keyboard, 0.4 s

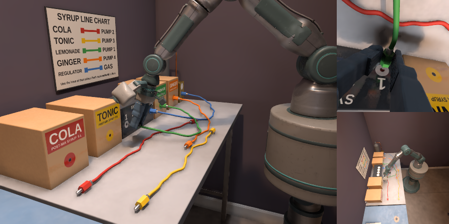R -133 320 916, -34 94 0, -38 -14 -92, 20. Base. Camera 382, 0 28 96, 100 0 0

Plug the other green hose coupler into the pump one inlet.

> a8 w3 x20
